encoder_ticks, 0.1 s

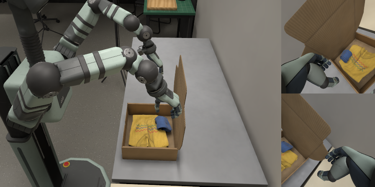R joints 149 23 42 84 50 -34 -26, 558 -172 1130, -16 11 -98, 99 4 -15, 40, tips 12 13 104, 18 65 105, 3 66 105, -10 66 102. L joints 145 24 46 96 53 -32 -16, 504 143 1062, -33 -12 -94, -94 2 33, 40, tips 13 -13 104, 18 -66 106, 3 -66 105, -11 -66 102. Torso joints 691. Base. Camera 505 -791 1702, -4 78 -63, 100 5 0
3741,2308,2521,3007,2621,1657,1757,40,12,13,104,18,65,105,3,66,105,-10,66,102,3698,2327,2572,3146,2654,1682,1863,40,13,-13,104,18,-66,106,3,-66,105,-11,-66,102,691,0,0,2048

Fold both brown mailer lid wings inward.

3710,2286,2510,2931,2620,1584,1736,40,12,13,104,18,66,105,3,66,105,-10,66,102,3718,2348,2539,3073,2651,1627,1791,40,13,-13,104,18,-66,105,3,-66,105,-11,-66,102,691,0,0,2048
